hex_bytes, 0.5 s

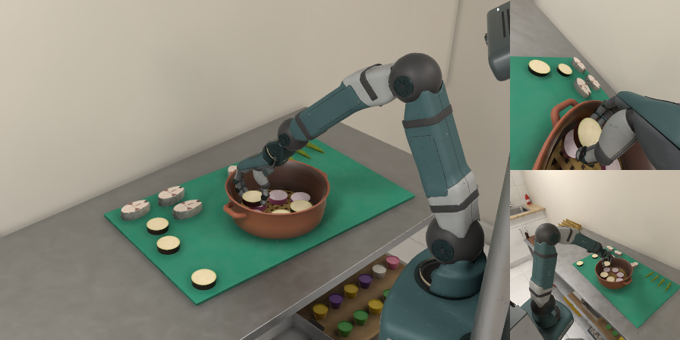R -7 981 1497, 0 100 0, -77 0 64, 49, tips 15 11 124, 22 76 125, 4 75 125. Base. Camera 1080, 0 52 86, 100 0 0

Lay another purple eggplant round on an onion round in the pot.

8038099D6800800800A36800800800800800800800800800800800800
